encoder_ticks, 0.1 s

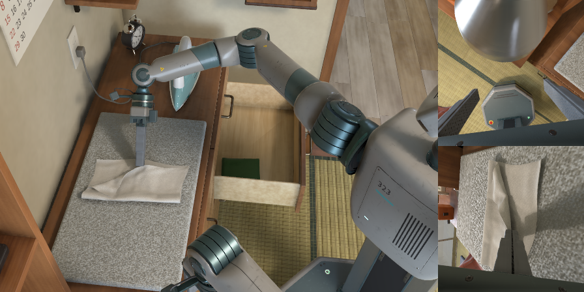R joints 117 110 -123 85 -53 70 -172, 391 -672 851, 48 53 -70, -47 -52 -71, 1. L joints 99 1 -78 84 -82 103 -95, 558 -110 1048, 0 0 -100, 0 -100 0, 128. Torso joints 643. Camera 803 185 2029, -41 -49 -77, -78 63 2
3375,3302,651,3016,1447,2841,90,1,3172,2062,1158,3006,1111,3215,964,128,643

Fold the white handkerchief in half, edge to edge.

3411,3311,630,3009,1429,2855,92,0,3172,2061,1158,3005,1111,3215,964,128,643
